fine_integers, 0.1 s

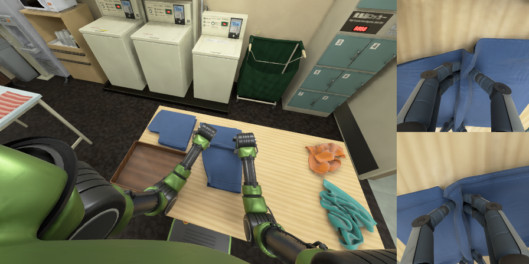R 564 -104 822, -2 1 -100, -100 5 2, 11, tips 0 -22 146, 12 7 148, -12 7 148. L 565 84 822, -2 0 -100, 100 5 -2, 10, tips 0 18 146, 12 -10 147, -12 -8 148. Base. Head 14 54. Camera 111 27 1604, 56 14 -82, 25 -97 0
56354,-10426,82165,21519,-22734,-284,1114,0,-2162,14606,1152,671,14801,-1151,655,14785,56470,8405,82214,-21580,-22619,213,991,0,1815,14639,1152,-951,14736,-1152,-820,14825,0,0,0,2487,9504

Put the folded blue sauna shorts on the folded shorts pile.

56419,-10546,82332,21495,-22737,-276,43,0,-1209,14305,1152,-166,14446,-1152,-89,14436,56485,8479,82361,-21572,-22616,205,51,0,-196,13733,1152,769,13986,-1151,676,14012,6,-13,1,2510,9502
